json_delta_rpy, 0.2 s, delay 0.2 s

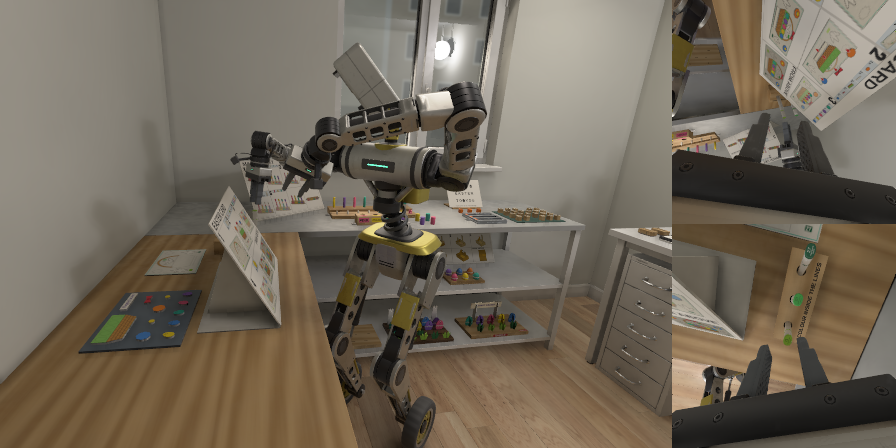R 257 -406 194, 13 -4 -99, -27 -96 0, 32. L 401 -78 304, -16 -68 -71, 69 -60 42, 34. Base. Camera 1081 583 495, -76 -58 -29, -61 79 4

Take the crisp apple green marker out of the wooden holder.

{"right": {"rotation": {"roll": 0.0, "pitch": 0.0, "yaw": -0.5}}, "left": {"position": {"x": -10.6, "y": -23.5, "z": -13.3}, "rotation": {"roll": -5.3, "pitch": 3.6, "yaw": 5.0}}}
